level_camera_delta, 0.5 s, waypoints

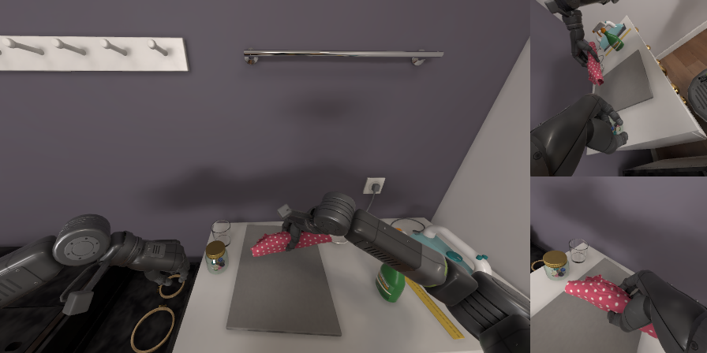R 68 419 393, -25 97 -3, -14 0 99, 27, tips 17 27 125, 21 66 126, 4 72 127, -13 62 122, -28 67 110. L -230 435 286, -5 98 17, -95 0 -30, 5, tips 15 -32 124, 16 -62 126, 6 -44 74, -10 -40 66, -21 -39 59. Base. Camera 820, 0 45 90, 100 0 0

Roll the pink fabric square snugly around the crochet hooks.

R552432478500500500497t501503500i500498500m500500500r500499500l500500500 L500500500500500500501t500501500i499500499m500500500r500500500l500500500 B499500500
